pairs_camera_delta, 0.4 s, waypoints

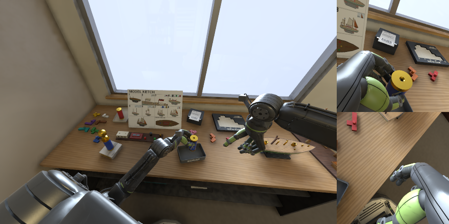R 279 148 479, -47 69 55, 88 34 32, 75, tips 15 2 124, 24 92 126, 6 92 125, -10 40 66, -21 40 60. L 133 160 637, 83 41 38, 3 64 -77, 33, tips 16 -22 124, 21 -71 126, 4 -69 125, -12 -64 121, -28 -66 109. Base. Head 27 39. Camera 679, 0 -77 -64

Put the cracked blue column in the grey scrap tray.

R: position x=+0 y=+0 z=+1 grip=+1 thumb thumb_x=+0 thumb_y=-1 thumb_z=+0 index index_x=+0 index_y=+0 index_z=+0 middle middle_x=+0 middle_y=+0 middle_z=+0 ring ring_x=+0 ring_y=+0 ring_z=+0 little little_x=+0 little_y=+0 little_z=+0 | L: position x=-1 y=+22 z=+10 rotation rx=-0.1 ry=-0.7 rz=-0.4 grip=-15 thumb thumb_x=+2 thumb_y=-20 thumb_z=-5 index index_x=-1 index_y=+14 index_z=-4 middle middle_x=+0 middle_y=+5 middle_z=-1 ring ring_x=+0 ring_y=+0 ring_z=+0 little little_x=+0 little_y=+0 little_z=+0 | base forward=+0 left=+0 turn_left=+0.0 | head pan=-0.1 tilt=+0.0
